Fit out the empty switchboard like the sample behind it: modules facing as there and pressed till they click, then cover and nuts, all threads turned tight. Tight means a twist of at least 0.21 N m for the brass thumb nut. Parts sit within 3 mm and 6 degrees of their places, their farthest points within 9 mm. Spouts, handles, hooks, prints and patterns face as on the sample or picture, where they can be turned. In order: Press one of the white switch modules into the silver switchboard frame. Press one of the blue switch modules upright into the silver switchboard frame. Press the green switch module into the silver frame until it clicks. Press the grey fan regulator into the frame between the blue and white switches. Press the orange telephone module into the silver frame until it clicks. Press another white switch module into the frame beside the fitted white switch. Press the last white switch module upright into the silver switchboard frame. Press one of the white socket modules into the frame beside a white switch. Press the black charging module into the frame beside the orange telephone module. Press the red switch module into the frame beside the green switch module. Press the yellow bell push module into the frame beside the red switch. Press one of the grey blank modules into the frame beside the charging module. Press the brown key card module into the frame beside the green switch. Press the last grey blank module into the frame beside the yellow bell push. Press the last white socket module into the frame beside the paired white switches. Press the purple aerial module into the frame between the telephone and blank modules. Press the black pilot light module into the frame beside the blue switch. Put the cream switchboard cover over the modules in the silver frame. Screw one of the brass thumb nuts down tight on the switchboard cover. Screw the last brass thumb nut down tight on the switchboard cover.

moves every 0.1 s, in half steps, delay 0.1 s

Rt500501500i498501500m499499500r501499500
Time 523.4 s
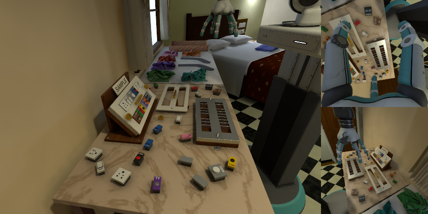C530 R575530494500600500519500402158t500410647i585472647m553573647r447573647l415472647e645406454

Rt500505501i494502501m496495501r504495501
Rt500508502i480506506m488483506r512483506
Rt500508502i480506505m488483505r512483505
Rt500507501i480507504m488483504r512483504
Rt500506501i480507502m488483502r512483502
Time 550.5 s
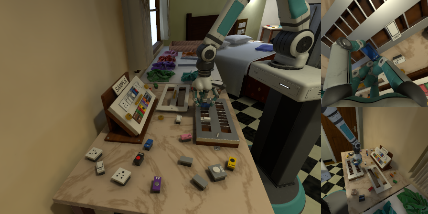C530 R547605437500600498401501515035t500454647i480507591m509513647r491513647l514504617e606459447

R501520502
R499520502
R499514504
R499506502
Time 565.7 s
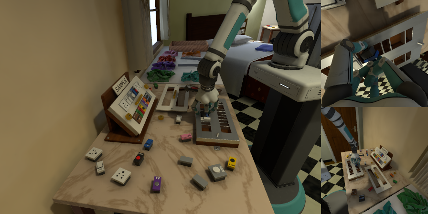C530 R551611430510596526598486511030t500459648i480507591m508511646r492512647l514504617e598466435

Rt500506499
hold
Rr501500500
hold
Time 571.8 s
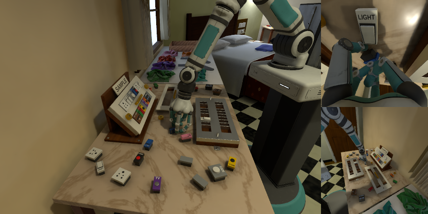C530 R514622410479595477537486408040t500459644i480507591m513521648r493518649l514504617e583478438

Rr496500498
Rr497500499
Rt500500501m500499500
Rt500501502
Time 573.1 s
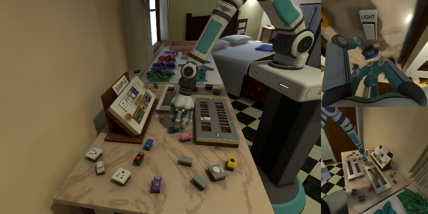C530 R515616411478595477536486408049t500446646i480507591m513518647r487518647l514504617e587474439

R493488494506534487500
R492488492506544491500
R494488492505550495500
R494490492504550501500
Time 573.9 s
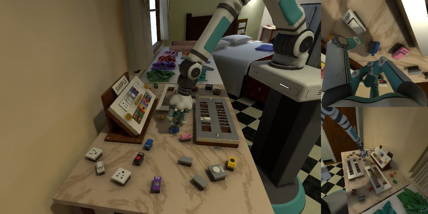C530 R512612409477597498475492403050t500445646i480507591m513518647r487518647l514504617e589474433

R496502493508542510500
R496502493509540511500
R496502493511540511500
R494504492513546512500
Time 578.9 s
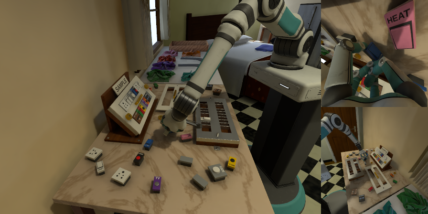C530 R505619409479583552407500463034t500461647i480507591m511516648r492513647l514504617e580495413

R500494506472500488500m500497499r500496498
R500496508461500485500m500498499r500495498
R499494510451500481500
R499496510446500479500t500507499
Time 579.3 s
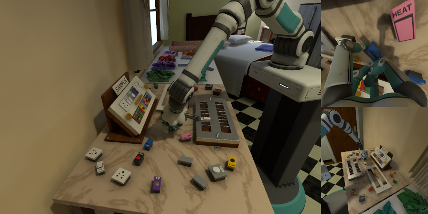C530 R505618409486593535407500463034t500461647i480507591m511517648r491513647l514504617e580489420

R497496510444500478500
R497498510444500478500
R495498509442500478500
R497500512442500478500
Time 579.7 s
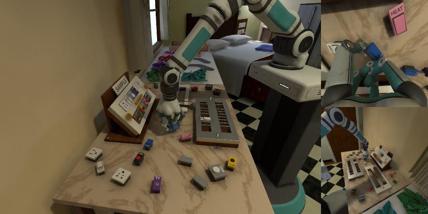C530 R505618410502600495407500464034t500461648i480507591m511517648r491513647l514504617e577487434

R497500510446500479500
R498500508451500481500
R500502506462500486500
R501502504475500491500
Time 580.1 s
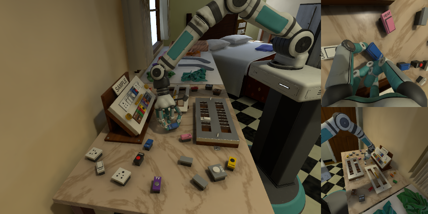C530 R505618410517588456407500464034t500461648i480507591m511517648r491513647l514504617e569494446

R502504501486500496500
R504512501494500498500
R502514501
R502512501
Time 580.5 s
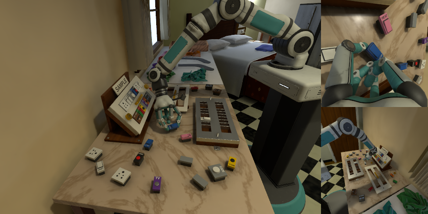C530 R505620410521581446407500464034t500461648i480507591m511517648r491513647l514504617e567499449

R502510501
R502508501
R501508502
R502510501
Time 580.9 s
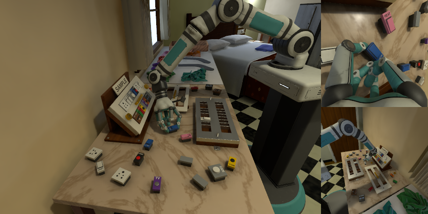C530 R505622410521581446407500464034t500461648i480507591m511517648r492513647l514504617e566501449

hold
Rr498496499
Rm500499500r497496500
Rr497497500
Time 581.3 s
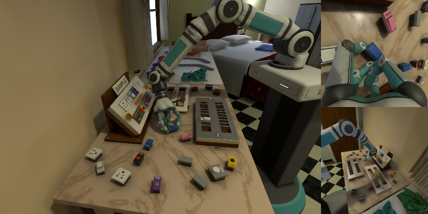C530 R505623411521581446407500464033t500461648i480507591m512517648r494513646l514504617e565502449

Rt500499499m500499500r500499500
Rt500495500r500499500
Rt500495500m500500499r499500500
R504504499t500493501r499500501
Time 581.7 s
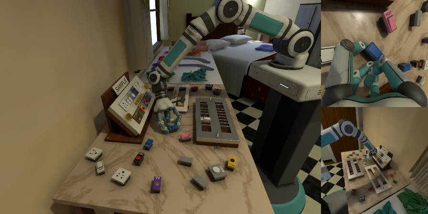C530 R504623411521581446407500464034t500459648i480507591m512516648r495512646l514504617e565502449

Rt500492501m500501500
Rt500491502
Rt500491501
Rt500492501
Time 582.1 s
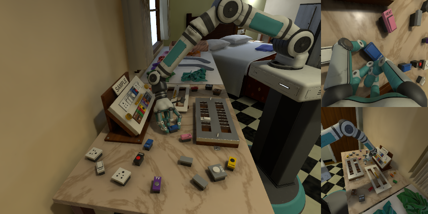C530 R504623410521581446407500464036t500455648i480507591m512517648r495512646l514504617e565502449

hold
Rt500493500
hold
hold
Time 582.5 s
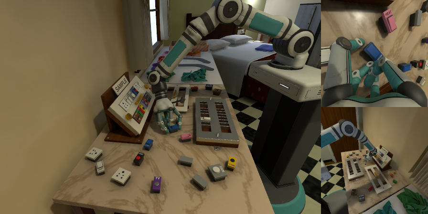C530 R504623410521581446407500464040t500449648i480507591m512517648r495512646l514504617e565502449

hold
R499500498
R495500496
Rt500495499
R500498500t500496499
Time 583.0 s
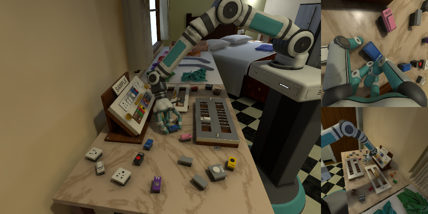C530 R504623410521581446407500464043t500445648i480507591m512517648r496511645l514504617e565503449

hold
hold
R501490504
R497478510
R496466515
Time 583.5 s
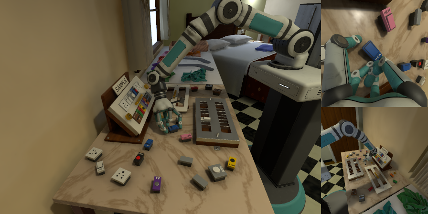C530 R503622410521581446407500464046t500441647i480507591m512517648r495512646l514504617e565502449

R495460517504500501500
R496460515519500507500
R497466510536500514500
R502480501547500517500
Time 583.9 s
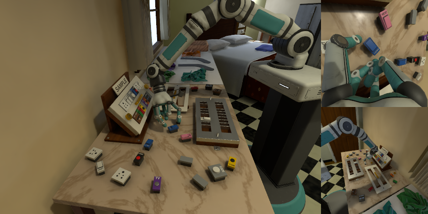C530 R502615414519585451407500464046t500441647i480507591m512517648r494512646l514504617e568496449

R505492497552500520500
R504500495554500521500
R504502495551500520500
R501500496530500512500
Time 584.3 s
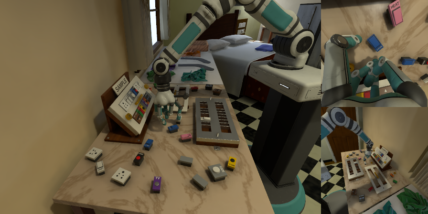C530 R502613414506599486407500464046t500441647i480507591m512517648r494512646l514504617e576486439

R500498500511500505500
hold
hold
R505498491
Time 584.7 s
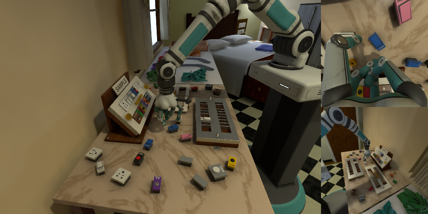C530 R502613414500600500407500464046t500441647i480507591m512517648r494512646l514504617e578485435

R508498479498498499500
R509498475
R508496479500498500500
R505496489
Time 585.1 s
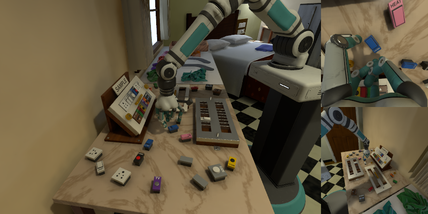C530 R503613410500600500407500463046t500441647i480507591m512517648r494512646l514504617e578485433

hold
hold
Rt500498499m499498500r497499500
Rt500500499
hold
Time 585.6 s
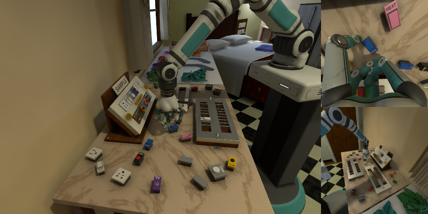C530 R503613408500600500407500462046t500440647i480507591m512517648r494512646l514504617e578485432

Rt500501500m499498499
Rm498498499
Rm498498499
hold
Rm499498499
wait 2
R501502496
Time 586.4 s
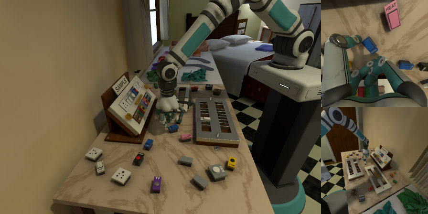C530 R503613408500600500407500462043t500441646i480507591m509512646r491511646l514504617e578485432

R500508492
R502516494
R502522501
R501520502
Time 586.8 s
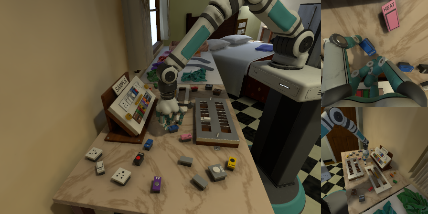C530 R503616407500600500407500462043t500441646i480507591m509512646r491511646l514504617e577487431

R499514502
R501508502
hold
hold
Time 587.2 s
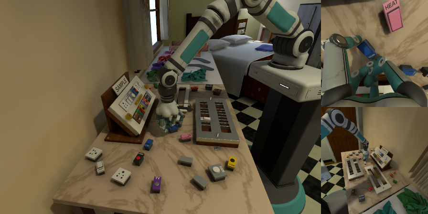C530 R503619407500600500407500462043t500441646i480507591m509512646r491511646l514504617e576489431

hold
R505498505
R506498508
hold
hold
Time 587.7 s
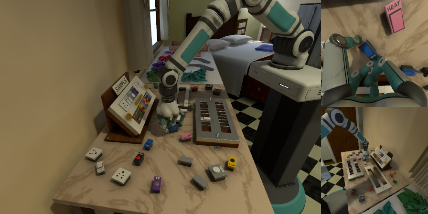C530 R504619408500600500407500462043t500441646i480507591m509512646r491511646l514504617e576488431

R501498502
hold
Rt500506500
hold
Rt500506500
Rt500505500
Rt500505500
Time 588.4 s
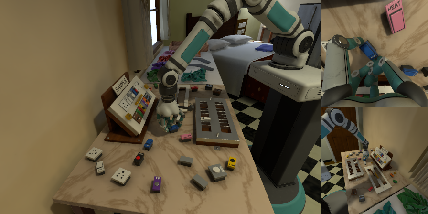C530 R504619408500600500407500462039t500447646i480507591m509512646r491511646l514504617e576488431

Rt500505500
Rt500505500
Rt500506499r501500500
Rt500507499m499498500
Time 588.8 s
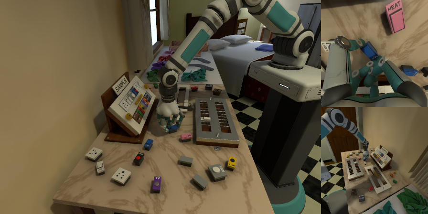C530 R504619408500600500407500462036t500452647i480507591m509512646r491512647l514504617e576488431

Rr502499500
Rt500506499m500498500r501498499
Rt500506499m500497499r500497499
Rm500496499r500495498
R501496502
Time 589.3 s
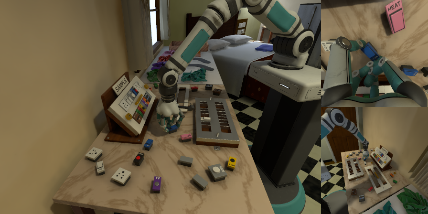C530 R504619408500600500407500462036t500454646i480507591m509513647r492513647l514504617e576488431

R507482506
R516462511500504500500
R537438525500514500500
R563426542500522500500
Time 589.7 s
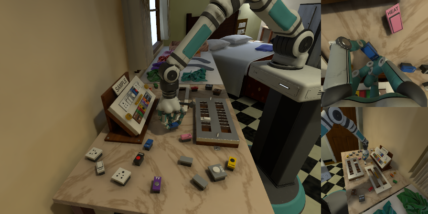C530 R506613410500600500406500465035t500453647i480507591m509513648r491513647l514504617e578485432

R589442561500530500500
R605468572500538500500
R611488574501540498500
R609498573501540498500
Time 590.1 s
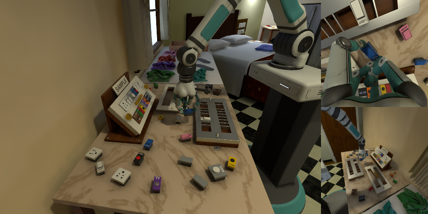C530 R526603423499600500401499489035t500453647i480507591m509513648r491513647l514504617e593468440

R595502563501534498500
R576502550501526498500
R545500531500516500500
R521500514500506500500
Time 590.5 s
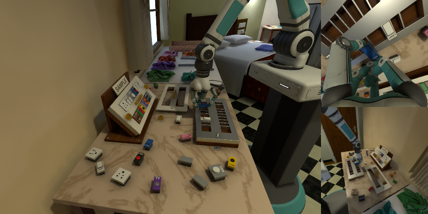C530 R545604435500600500401500513035t500453647i480507591m509513648r491513647l514504617e605460446

R507500506501502498500
hold
hold
hold
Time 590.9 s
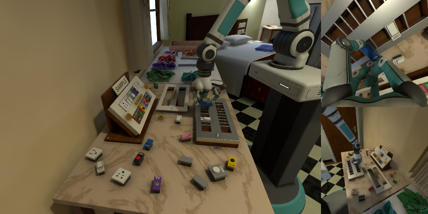C530 R546604436500600500401500515035t500453647i480507591m509513648r491513647l514504617e606459447

hold
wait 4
R503504503497500503500
R503510505494500507500
R503518505
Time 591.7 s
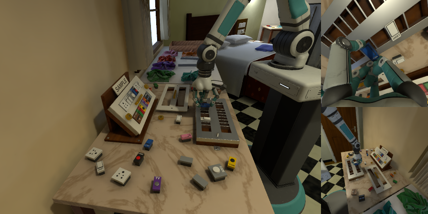C530 R547605436499600499401499515035t500453647i480507591m509513648r491513647l514504617e606459447

R501522504
R499520502
R499514502
hold
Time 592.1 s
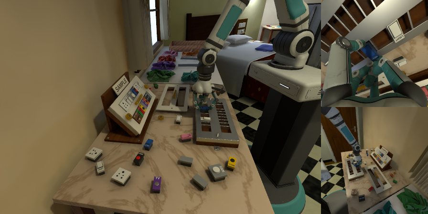C530 R546609437498600498401498515035t500453647i480507591m509512648r492512647l514504617e603461447

R499500502m499499499r500499500
Rm499500499
hold
Rt500493500r500498499
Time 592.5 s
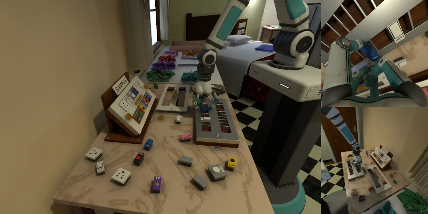C530 R546610437498600498401498515035t500453647i480507591m508513647r491512647l514504617e602461447

Rt500492501m500498499
R499500502t500492501m500497499
Rt500493500m500499500r500500499
Rr500501500
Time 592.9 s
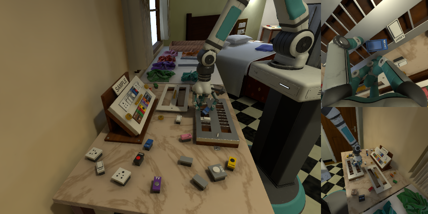C530 R546610437498600498401498515039t500445648i480507591m508511646r491511646l514504617e602461447

hold
hold
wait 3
Rt500507500
hold
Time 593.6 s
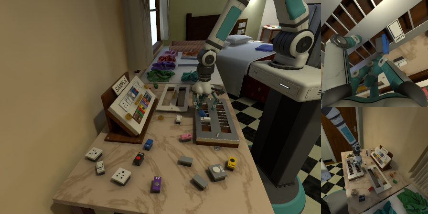C530 R546610437497600498401498515042t500441647i480507591m508511646r491511646l514504617e602461447

Rt500507499
Rt500507499
hold
Rt500505500
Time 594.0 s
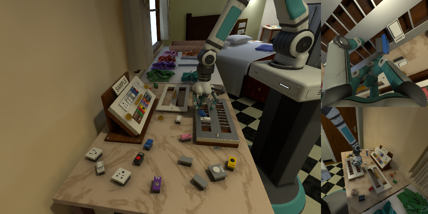C530 R546610437497600498401498515036t500449646i480507591m508511646r491511646l514504617e602461447

Rt500504500
hold
hold
hold
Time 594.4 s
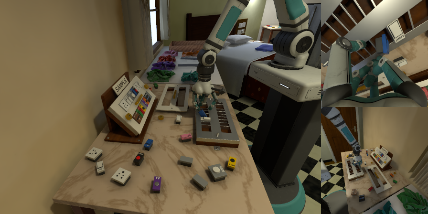C530 R546610437497600498401498515033t500455646i480507591m508511646r491511646l514504617e602461447

R501490502
R501480502
R502478501499498502500
R501478498501492502500
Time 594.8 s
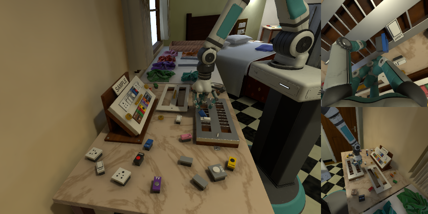C530 R546607437497600498401498514032t500455646i480507591m508511646r491511646l514504617e604460447

R502472494503476503500
R503466490505458505500
R504472486506442508500
R502482484508430510500
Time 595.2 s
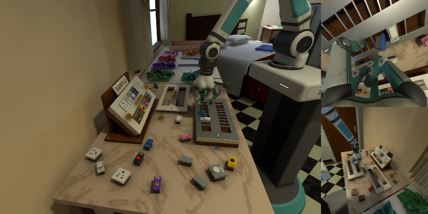C530 R546601435494600499401494490032t500455646i480507591m508511646r491511646l514504617e609458447

R501492482507424512500
R503498482505426512500
R504502485501428511500
R504504486499430512500
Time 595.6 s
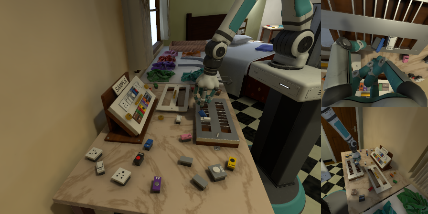C530 R546600431486599498423488438032t500455646i480507591m508511646r491511646l514504617e613456446

R503508488499438512500
R501510490499450510500
R502510494498466506500
R502506499499482504500
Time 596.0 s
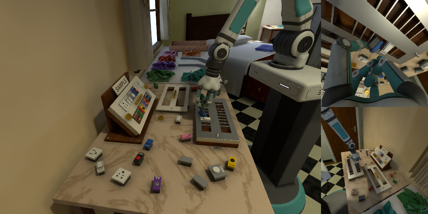C530 R546602428480598490457482412032t500455646i480507591m508511646r491511646l514504617e613456446

R502502501
hold
hold
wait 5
R498516499
